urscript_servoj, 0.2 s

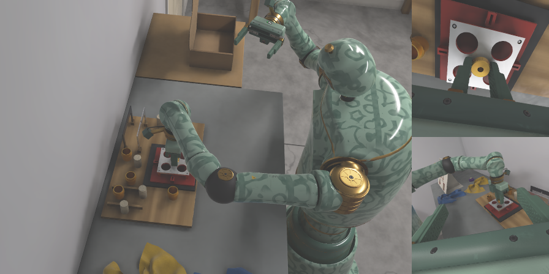R joints 19 54 33 136 -80 78 -40, 370 -235 326, 39 91 -11, 92 -39 -1, 110. L joints 102 15 -94 74 -121 106 30, 565 63 69, -1 0 -100, 7 -100 0, 27. Torso joints 265. Camera 392 960 1234, 6 -65 -75, -99 -15 6
servoj([0.3376, 0.9359, 0.5763, 2.3655, -1.3879, 1.3594, -0.7035]) # right
rq_move(0) # right
servoj([1.7837, 0.2639, -1.6359, 1.2996, -2.1099, 1.8538, 0.5175]) # left
rq_move(192) # left
set_torso([0.265])

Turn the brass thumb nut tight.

servoj([0.3395, 0.9373, 0.5730, 2.3635, -1.3880, 1.3583, -0.7040]) # right
servoj([1.8118, 0.2630, -1.6856, 1.2981, -2.0478, 1.8012, 0.0782]) # left
rq_move(254) # left
